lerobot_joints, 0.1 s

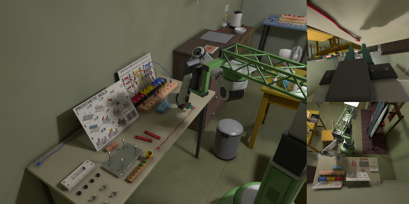R joints 24 104 -128 140 90 -101 22, 650 -24 56, 2 -76 -65, 100 1 1, 26. Torso joints 367. Base. Camera -275 1103 1086, 63 -53 -57, -65 -76 -1
{"j1.pos": 23.6, "j2.pos": 104.4, "j3.pos": -127.6, "j4.pos": 139.5, "j5.pos": 89.6, "j6.pos": -101.1, "j7.pos": 22.4, "grip.pos": 28, "t1.pos": 367.1, "forward.pos": 0.0, "left.pos": 0.0, "turn_left.pos": 0.0}

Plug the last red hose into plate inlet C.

{"j1.pos": 25.1, "j2.pos": 104.1, "j3.pos": -129.1, "j4.pos": 140.0, "j5.pos": 87.5, "j6.pos": -100.7, "j7.pos": 22.0, "grip.pos": 25, "t1.pos": 367.1, "forward.pos": 0.0, "left.pos": 0.0, "turn_left.pos": 0.0}
